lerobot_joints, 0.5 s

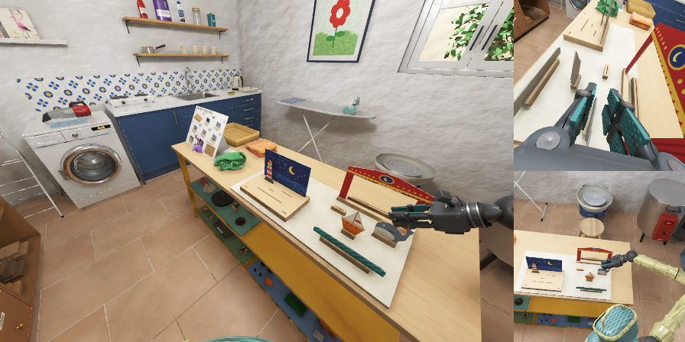R joints 105 55 76 112 125 42 -38, 716 -81 139, 13 75 -65, 99 -17 0, 22. Torso joints 505. Base. Camera 121 53 574, 67 50 -54, 60 -80 0
{"j1.pos": 104.9, "j2.pos": 55.2, "j3.pos": 75.7, "j4.pos": 112.4, "j5.pos": 125.0, "j6.pos": 41.7, "j7.pos": -38.3, "grip.pos": 20, "t1.pos": 505.0, "forward.pos": 0.0, "left.pos": 0.0, "turn_left.pos": 0.0}

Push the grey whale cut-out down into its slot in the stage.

{"j1.pos": 103.6, "j2.pos": 55.2, "j3.pos": 75.1, "j4.pos": 112.5, "j5.pos": 124.3, "j6.pos": 40.5, "j7.pos": -39.0, "grip.pos": 20, "t1.pos": 505.0, "forward.pos": 0.0, "left.pos": 0.0, "turn_left.pos": 0.0}
